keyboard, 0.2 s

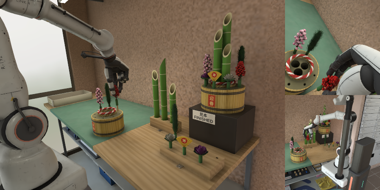R -162 188 925, 1 100 0, 22 0 97, 36, tips 22 38 177, 34 96 178, 9 94 177, -14 60 82, -31 59 74. Base. Camera 461, -2 23 97, 100 7 0

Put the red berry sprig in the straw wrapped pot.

> a23 f11 w18 q3 x15
